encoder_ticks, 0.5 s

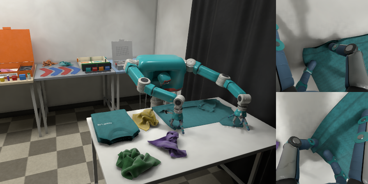R joints 82 8 -76 48 82 -80 -47, 534 1 810, 1 0 -100, -21 98 0, 18, tips 0 -18 119, 90 0 114, 0 13 117, -90 0 114. L joints 58 55 -52 52 78 -84 106, 560 483 814, 0 -1 -100, 19 -98 1, 41, tips 0 27 123, 96 0 108, 0 -27 122, -96 0 109. Torso joints 412. Base. Camera 1736 -519 1615, -91 17 -39, 17 98 3
2979,2141,1179,2595,2979,1139,1518,18,0,-18,119,90,0,114,0,13,117,-90,0,114,2707,2678,1462,2643,2931,1097,3255,41,0,27,123,96,0,108,0,-27,122,-96,0,109,412,0,0,2048

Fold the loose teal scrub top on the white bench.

2979,2140,1180,2592,2979,1139,1516,52,0,-33,123,96,0,108,0,32,124,-96,0,109,2709,2676,1461,2638,2930,1097,3252,51,0,31,124,96,0,108,0,-34,123,-96,0,109,412,0,0,2048
